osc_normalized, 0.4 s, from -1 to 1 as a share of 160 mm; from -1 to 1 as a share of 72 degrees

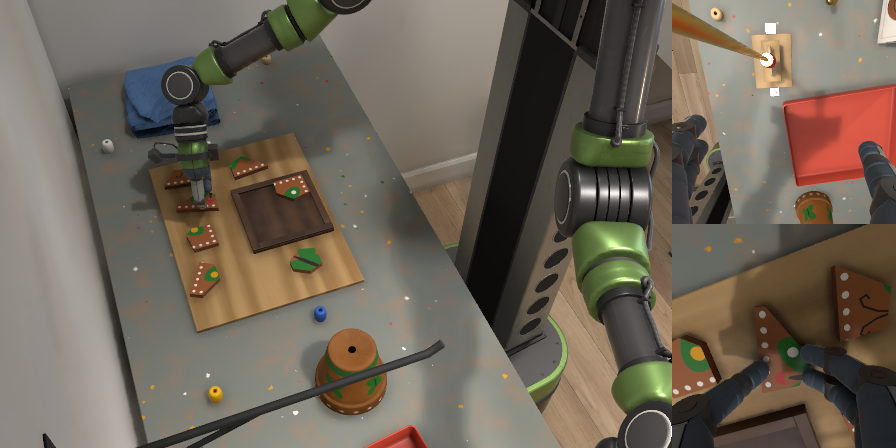R 519 -251 34, 0 0 -100, -36 -93 0, 27, tips 0 -22 145, 12 23 147, -12 23 147. L 414 632 258, 1 -1 -100, 96 -27 2, 126, tips 0 75 145, 12 -74 147, -12 -74 147. Base. Camera 756 754 1164, -30 -56 -77, -88 47 0

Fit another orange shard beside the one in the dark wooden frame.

[-0.001, 0.003, 0.007, 0.000, 0.000, 0.000, 0.81, 0.000, 0.127, -0.054, 0.000, -0.104, -0.032, 0.000, -0.105, -0.033, -0.002, 0.002, 0.000, 0.000, 0.000, 0.000, -1.00, 0.000, 0.000, 0.000, 0.000, 0.000, 0.000, 0.000, 0.000, 0.000, 0.000, 0.000, 0.000]
